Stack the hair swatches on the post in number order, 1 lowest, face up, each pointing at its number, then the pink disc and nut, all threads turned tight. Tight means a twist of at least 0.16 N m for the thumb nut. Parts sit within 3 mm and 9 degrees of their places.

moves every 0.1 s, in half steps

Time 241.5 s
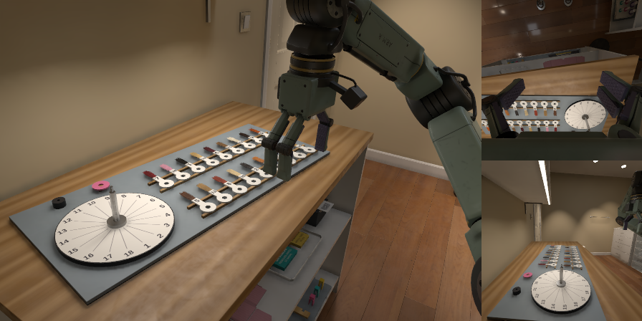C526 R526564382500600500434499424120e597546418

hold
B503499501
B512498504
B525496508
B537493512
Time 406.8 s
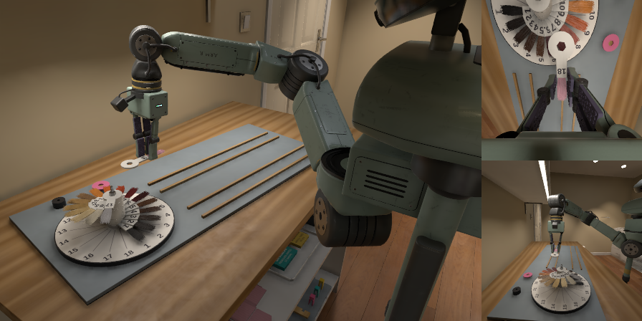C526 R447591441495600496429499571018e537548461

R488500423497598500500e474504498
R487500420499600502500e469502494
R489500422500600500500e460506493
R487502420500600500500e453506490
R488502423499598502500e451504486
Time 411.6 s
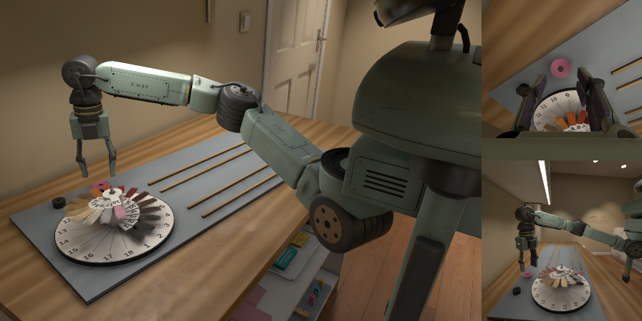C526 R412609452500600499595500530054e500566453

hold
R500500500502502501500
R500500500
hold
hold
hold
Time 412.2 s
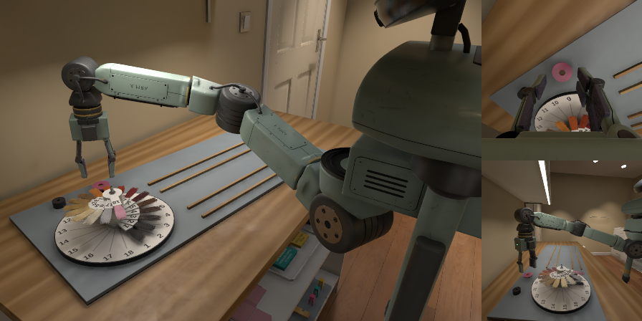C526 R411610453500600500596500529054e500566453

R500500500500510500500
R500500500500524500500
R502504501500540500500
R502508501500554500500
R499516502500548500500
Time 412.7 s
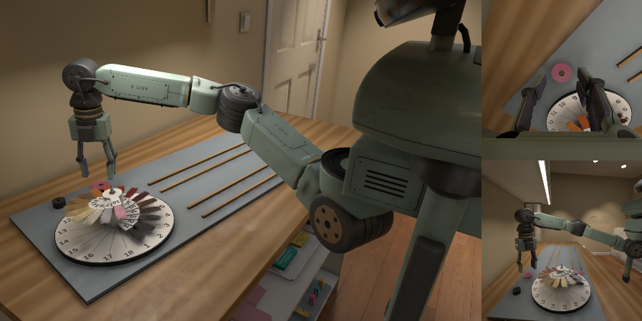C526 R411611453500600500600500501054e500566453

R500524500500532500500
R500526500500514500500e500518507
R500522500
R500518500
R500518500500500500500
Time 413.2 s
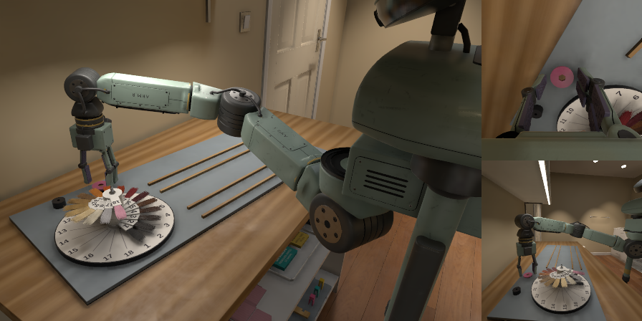C526 R411616453500600500599500487054e500569454

R500512500
R500506500500500500484
hold
hold
hold
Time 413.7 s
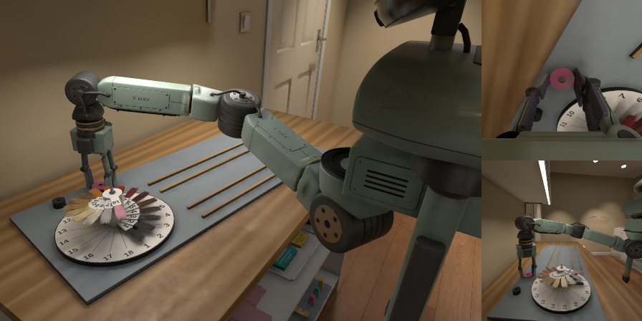C526 R411618453500600500599500486042e501570455

hold
hold
R500500500500500500497
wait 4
R501482498500498500500
R506462492500492500500
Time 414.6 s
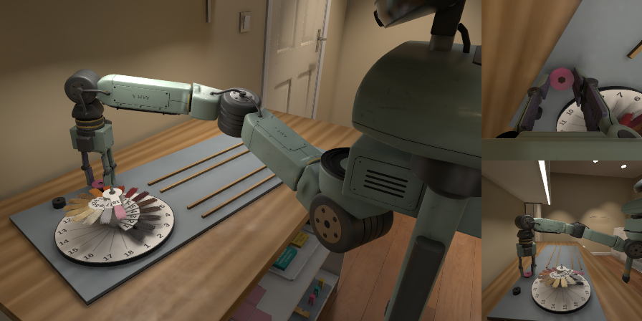C526 R411617453500600500599500487040e501569454

R515430474500478500500
R526406452500464500500
R540396427500448500500
R552410407498438499500
R557444400500436497500
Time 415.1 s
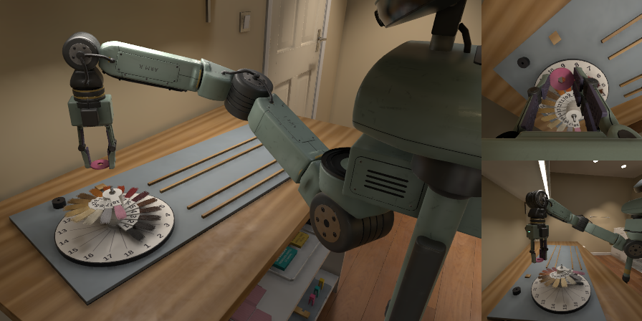C526 R420594438499600500597501525040e505558453

R558472399500434497500
R554492405498436499500
R546500419498442499500
R533502440497454498500
R520502463498472496500e493512502
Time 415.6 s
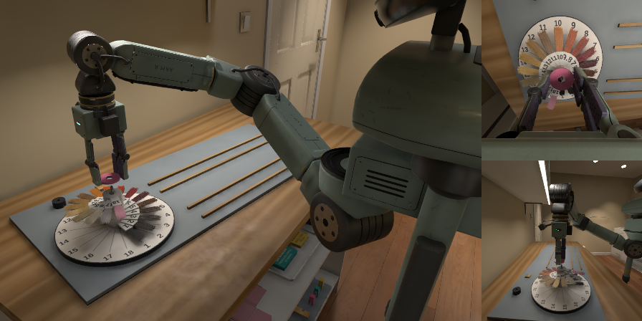C526 R433591415499600501570500571040e509556455

R509502482498486499500
hold
R500500500498500499500
hold
hold
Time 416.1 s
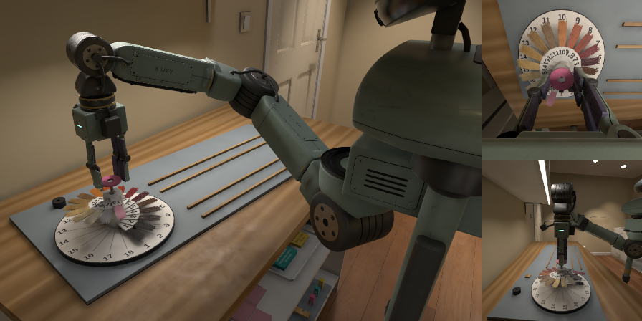C526 R434591413500600500566500575040e508557455

R500508500
R500518500
R500524500
R500524500
R500520500
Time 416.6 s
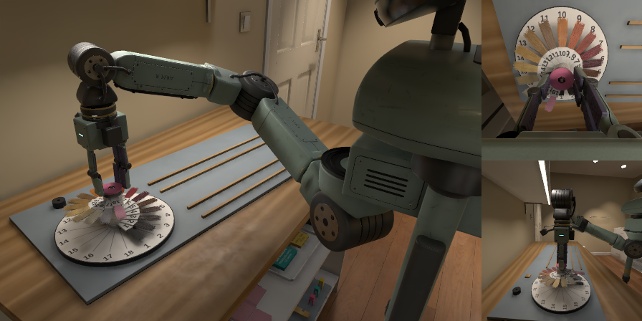C526 R434596413500600500566500575040e509559456

R500514500
R500510500
hold
R500502500
hold
hold
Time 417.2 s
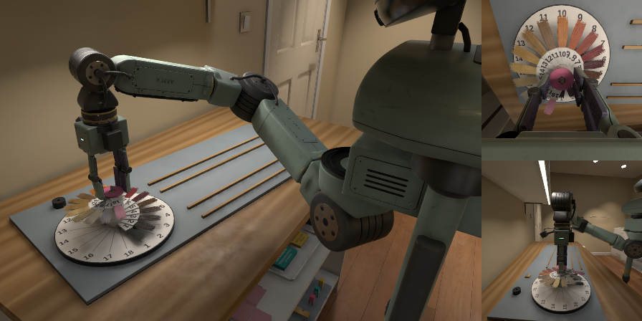C526 R434597413500600500566500575040e509560457

R500500500500500500510
hold
hold
hold
hold
hold
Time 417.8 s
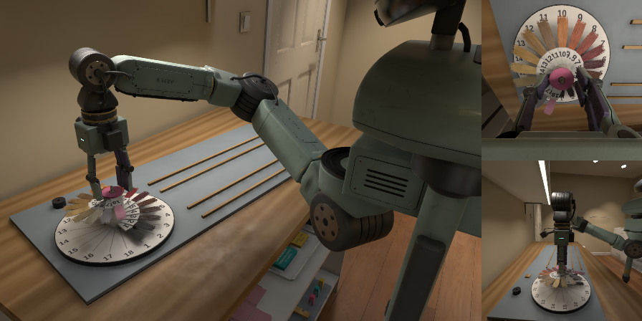C526 R434597413500600500566500575051e509560457

R500484500500500500492
R499468502500498500500
R489464504500486500500
R477472510500468500500
R457486520500442500500
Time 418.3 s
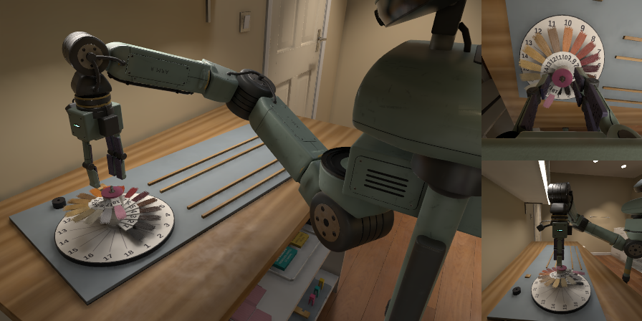C526 R430590415500600500552500585043e507558455

R437496530500420500500
R420500537500406500500
R410502540502400501500
R408504543502400501500
R410508543502404501500
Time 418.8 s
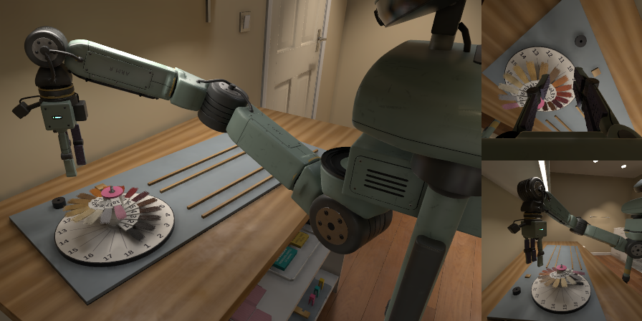C526 R410590424501600499475501597043e491562444

R418526539500406503500
R426548535500406503500
R444570528500426503500
R464580518503452502500
R483564510503478502500
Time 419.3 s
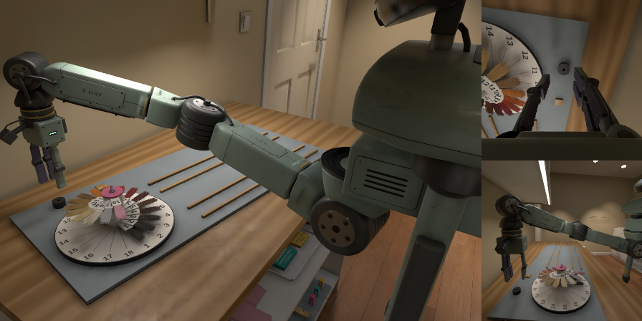C526 R394606432501600500417501555043e480568433

R493542502
R499518502
R500506500
hold
hold
hold
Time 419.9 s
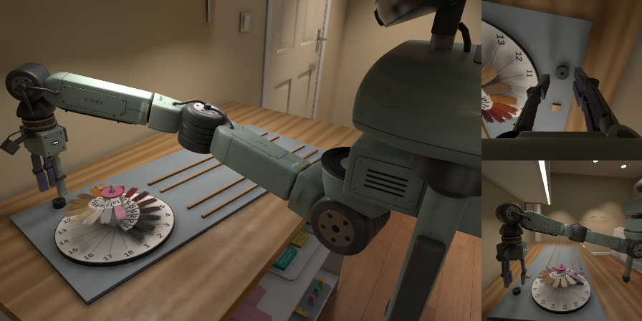C526 R393610432500600500416500555043e480571435

R499512502
R497524500
R498536499
R500542500500498500500
R500536500
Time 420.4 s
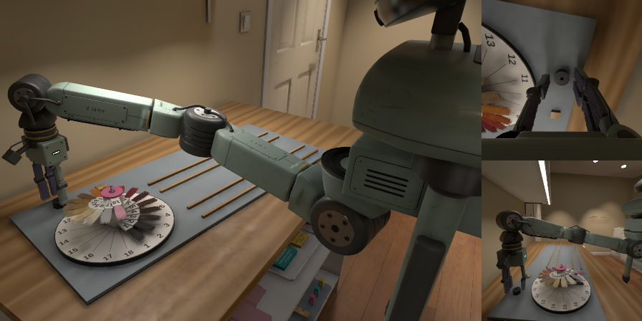C526 R393617432500600500416500554043e481575437

R500524500
R501512498
R500504500500500500460
R500500500500500500460
R500500500500500500460
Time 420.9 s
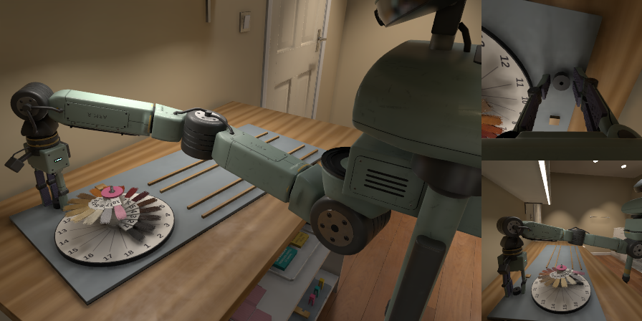C526 R393620432500600500416500554038e481577438

R500502500500500500462
hold
hold
hold
hold
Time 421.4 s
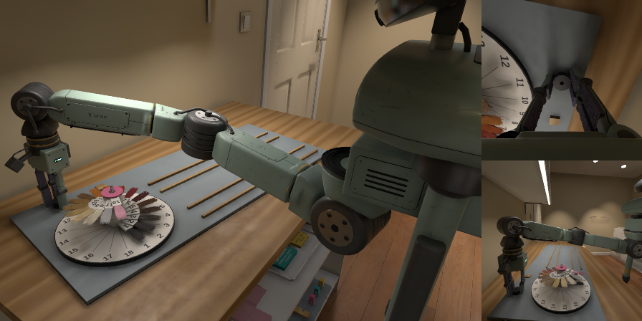C526 R393620432500600500416500554028e481577438

hold
hold
R503484500500498500500
R507462498500490500500
R516428492500466500500
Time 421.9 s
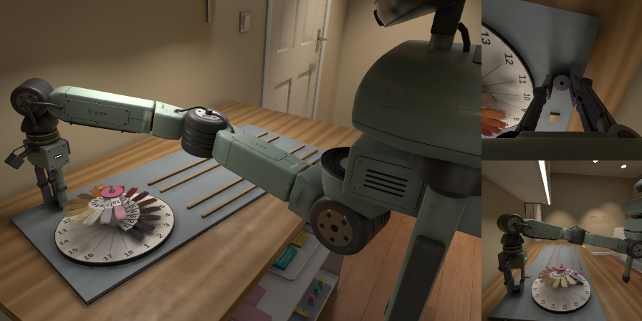C526 R393616432500600500414500551028e481575438

R531404486498440499500
R547394478498418499500e530438510
R560402473500404500500
R568430469501398498500
R568464469500398497500e544480535
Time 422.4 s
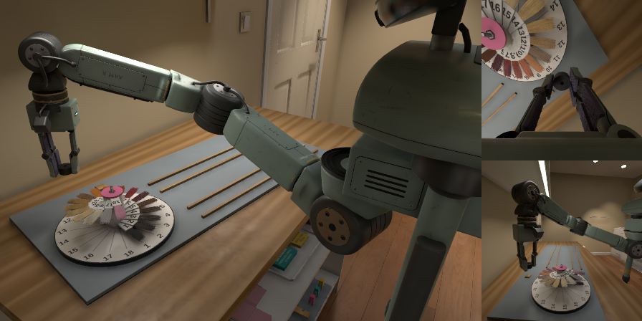C526 R404593427498600501401499488028e490562443

R568486469498394496500e548482536
R571496468498396496500
R570500467500398497500e545494534
R566502469500398497500e543492530
R563500470500398497500e535502526
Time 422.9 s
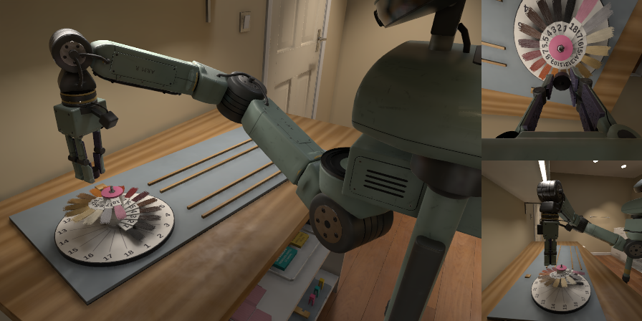C526 R425590417499600501462501407028e503559452

R555502474497406498500e523516522
R538502483498432496500
R522502491500456497500
R509500494500478500500
R504502498
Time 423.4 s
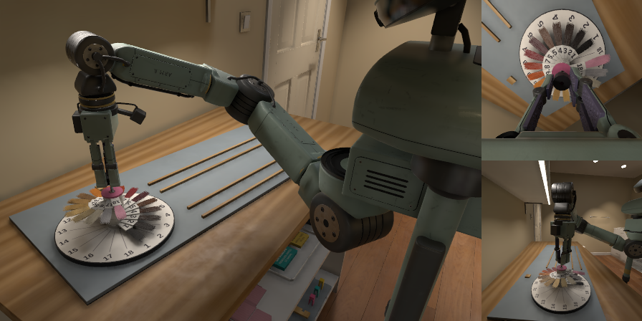C526 R434590413500600500518500402028e506562456

hold
hold
hold
R502508501
R502514501
R502516501498500499500
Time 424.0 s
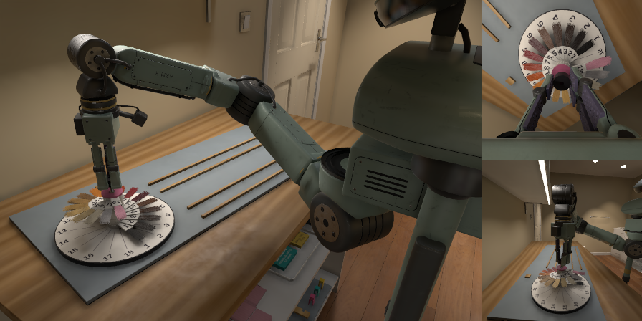C526 R434592413500600500518500402028e507562456

R500512500
R500510500500500500500e503500502
R500510500e507488500
R500508500e510484500
R500506500e508486499
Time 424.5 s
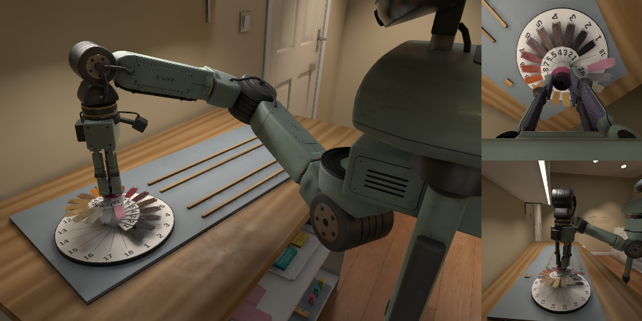C526 R434595413500600500518500402028e508561457

R500504500e506490499
R500504500
hold
hold
hold
R498502499500550500500
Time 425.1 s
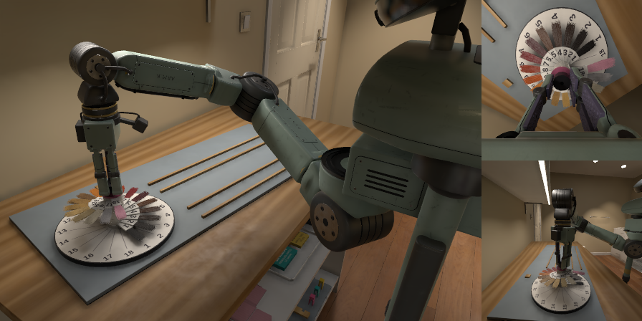C526 R434595413500600500514500401028e509560457

R498502499500600500500
R497502500502618501500
R497500500502620501500
R497500500500620500500e508480493
R497500500502618501500e504488495
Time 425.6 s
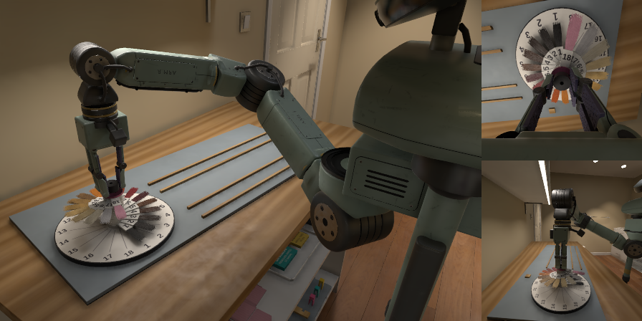C526 R434595413500600499425500434028e512553455

R499500502502618501500e501496498
R499502502502620501500e501494498
R499502502500622500500e500500500
R499502502500622500500e501496498
R499500502502620501500e497504500
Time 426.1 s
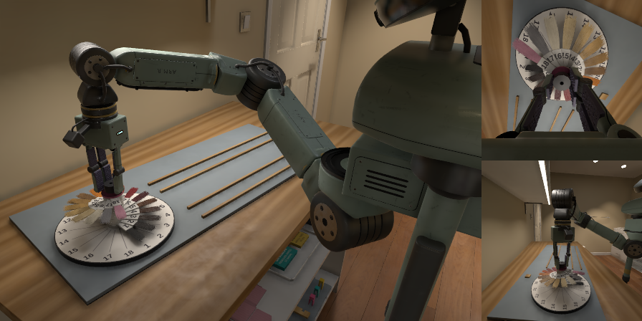C526 R434595413500600499413500550028e512552454

R500500503502618501500
R502500501500618500500e500500500
R502500501501622498500e497504500
R502500501501618498500e496506502
R502500501501620498500e500498500
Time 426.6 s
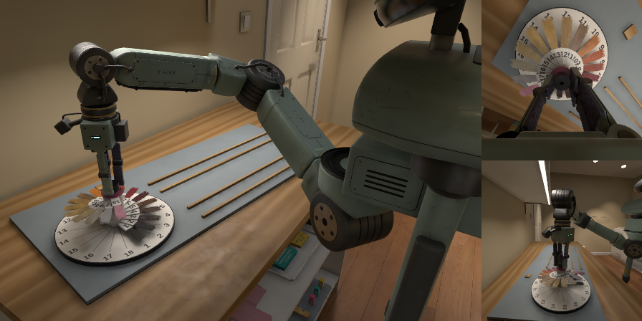C526 R434595413500600500506500600028e512552455

R502500501501622498500e500500500
R503500500501620498500e502494497
R503500500501618498500e501498498
R501500498501618498500e497504500
R501500498501618498500e498500499
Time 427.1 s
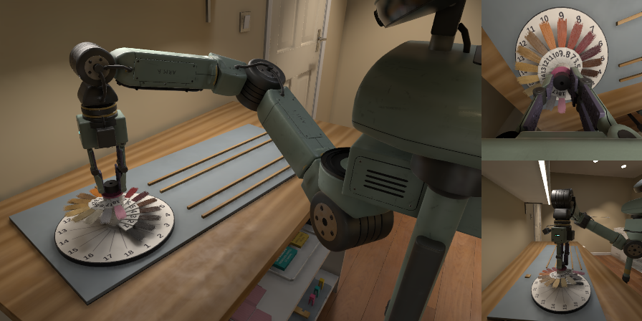C526 R434595413500600500593500537028e512552455

R501500498500618500500e498500499
R501502498500618500500e498498499
R501502498500610500500
R500500497500570500500
R500502497501526498510
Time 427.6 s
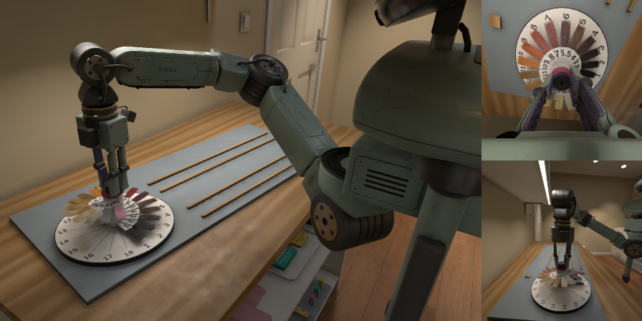C526 R434595413500600500589500454028e513549454

R500500497500504500500
hold
hold
hold
hold
R499500502500450500500
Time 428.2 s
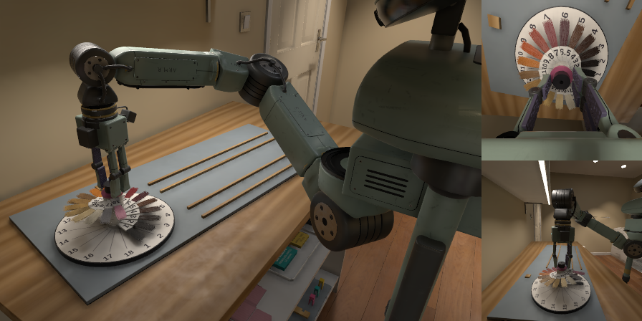C526 R434595413500600500589500454038e513549453

R500500500500400500500
R500500500500384500500e482542511
R500500500501378498500
R500500500501378498500
R500500500500378500500
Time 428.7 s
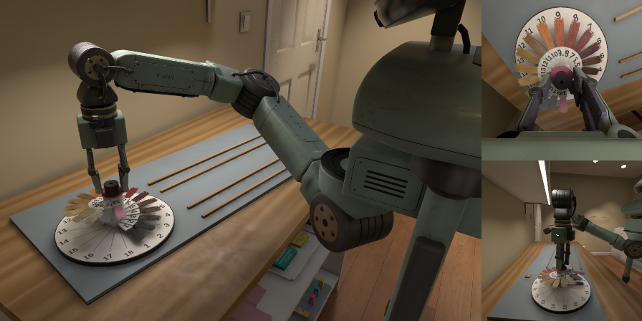C526 R434595413500600500591500542038e509559456

R500500500500380500500e495512504
R500502500500380500500
R501500498500380500500e501494498
R500502500500382497500
R500498500501378498500e498498499
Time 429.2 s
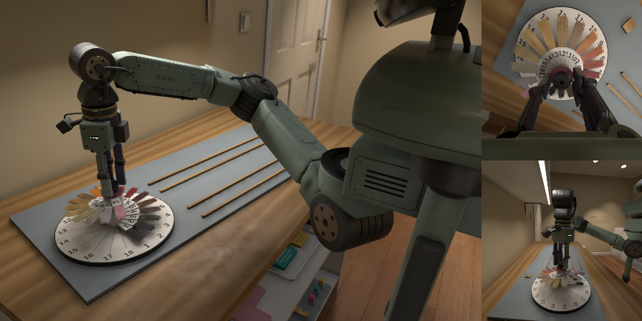C526 R434595413500600500490500600038e508561457

R498500499500380500500e503496500
R500500500498382499500
R502500501498382499500e500500500
R500500500500380500500e503494500
R500498500500382500500e506490499
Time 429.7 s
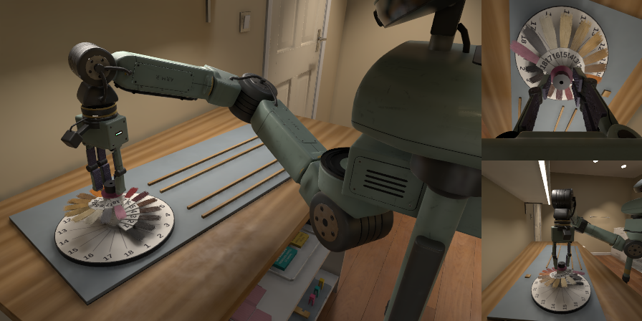C526 R434595413500600500406500535038e508561457

R500500500500380500500
R500502500500378500500e503496500
R500502500500378500500
R500498500500380500500e498498499
R500500500500382497500e498498499
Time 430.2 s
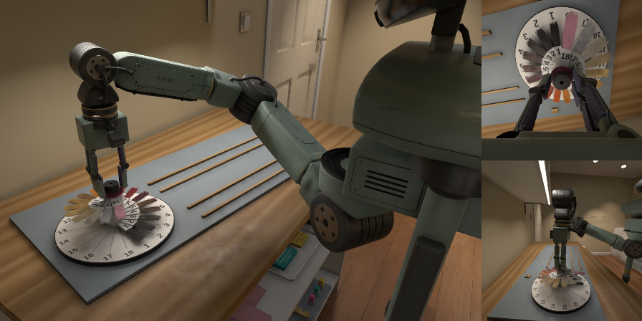C526 R434595413500600500428499431038e508561457

R500500500501378498500e498498499
R500500500500380500500e500500500
R500500500500390500462e499506502
R500500500500430500500
hold
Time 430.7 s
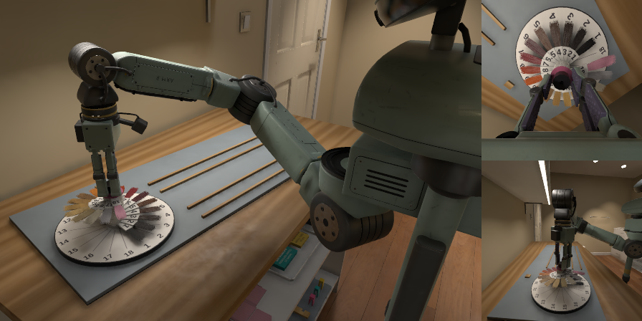C526 R434595413500600500517500401033e508562457

R500500500500496500500
hold
hold
hold
hold
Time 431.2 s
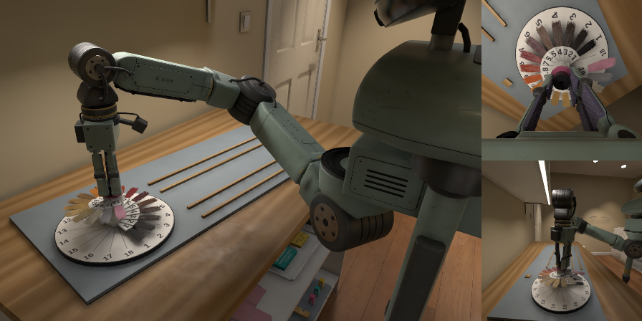C526 R434595413500600500518500402028e508562457

R500500500500510500500
R500500500500550500500
R500500500500594500500
R500500500500614500500
R500500500500622500500e519460492
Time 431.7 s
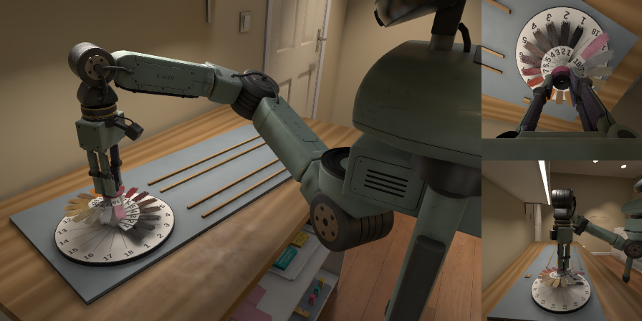C526 R434595413500600500461500408028e509558456

R500500500500618500500
R500500500500618500500e512478494
R500500500502620501500e505488496
R500500500502618501500e503496500
R500500500502620501500e503496500
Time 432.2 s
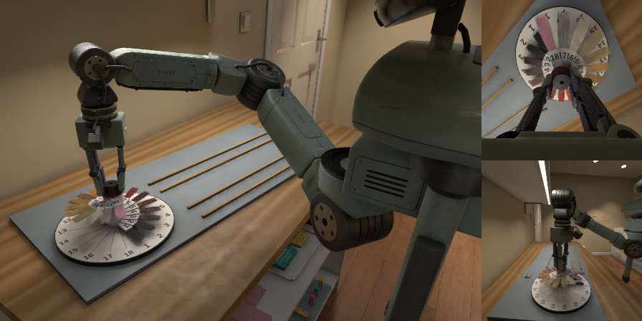C526 R434595413500600500400500494028e512552454

R500500500502622501500e498508503
R500500500502622501500
R500500500502620501500e500500500
R500500500502618501500e500502500
R500500500502620501500e499504502
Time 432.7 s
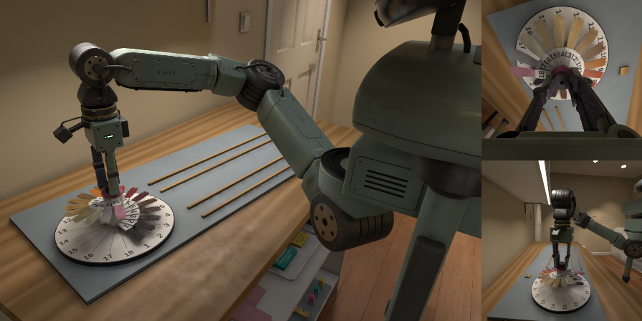C526 R434595413500600500452501588028e512552455

R500500500502620501500e503494500
R500500500502618501500e500498500
R500500500502620501500e502494497
R500500500503620500500e500498497
R500500500503622500500e497502500
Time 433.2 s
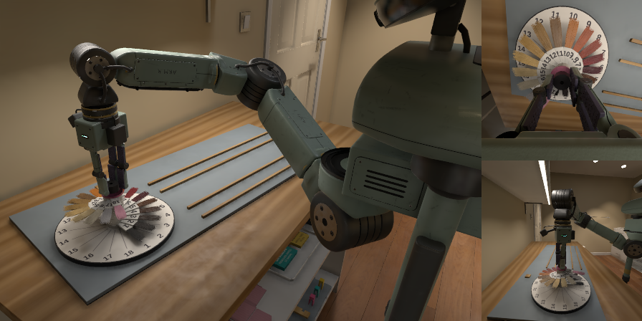C526 R434595413500600499548501588028e512552455

R500500500503620500500e497502500
R500500500501618498500e500496497
R500500500501620498500e500496497
R500500500501620498500e500496497
R500500500500614500500e498500499
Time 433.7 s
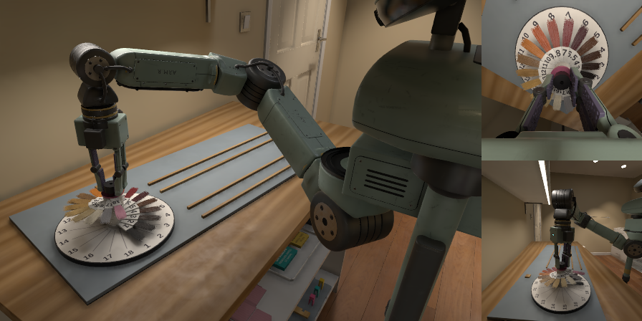C526 R434595413500600500599500483028e512552454

R500500500500570500500
R500500500500528500510
hold
hold
hold
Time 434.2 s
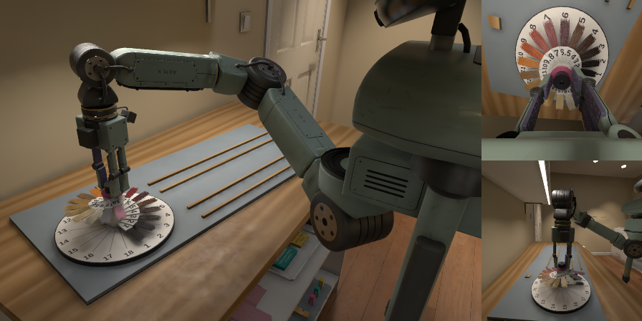C526 R434595413500600500588500453038e512551454

hold
hold
R500500500501450498500
R500498500501400498500
R500500500498382499500e482542511
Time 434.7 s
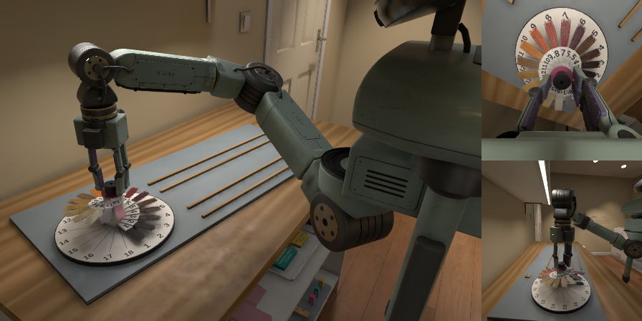C526 R434595413500600500599500489038e511554455

R500500500498382499500
R500500500500382500500
R500500500500382500500e496510502
R500500500500380500500
R500500500500380500500e500500500
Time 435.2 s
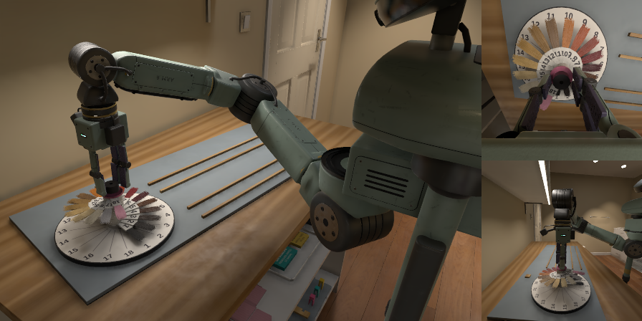C526 R434595413500600500545500589038e508561457

R498500499500378500500e503496500
R500498500500380500500e504490498
R500500500500380500500e500498500
R500502500500382500500e497506500
R500500500498380499500e500500500
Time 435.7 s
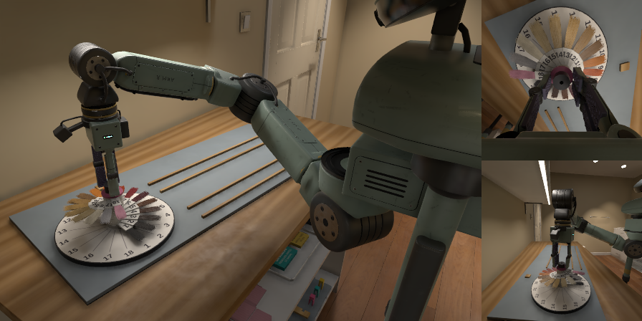C526 R434595413499600500448500585038e508561457

R500500500500382497500
R500500500500380500500e501494498
R500502500500378500500
R502498501500382500500e503496500
R500500500500382500500e500498500
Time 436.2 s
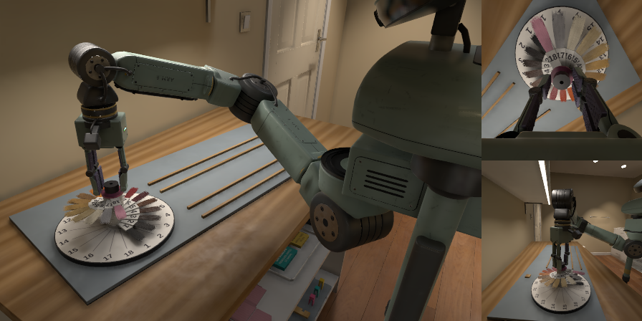C526 R434595413500600500402500480038e508561457

R500500500500380500500e500500500
R500500500500380500500e498500499
R500500500500380500500e497506500
R500500500500378500500e500498500
R500500500501378498500
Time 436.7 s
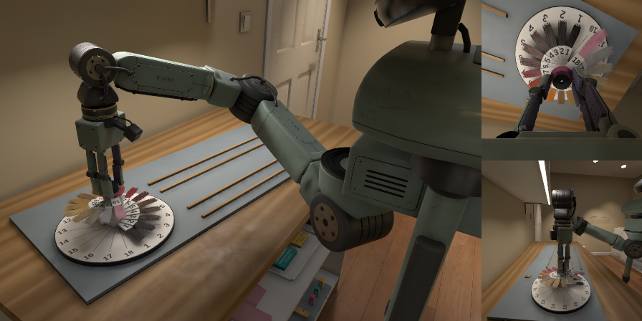C526 R434595413500600500476500403038e508561457

R500500500501386498462
R500500500498430499500
R500500500500476500500
hold
hold
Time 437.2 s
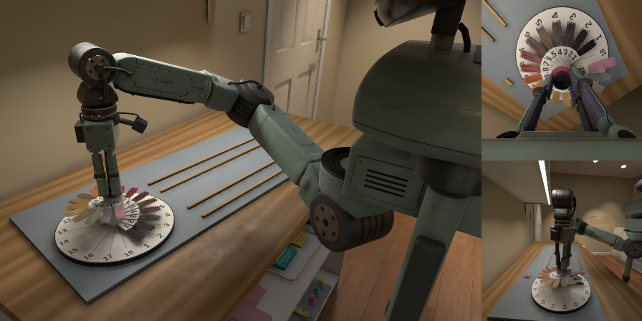C526 R434595413500600500518500402028e507564457

hold
hold
hold
R500500500500508500500
R500500500500550500500e510480497
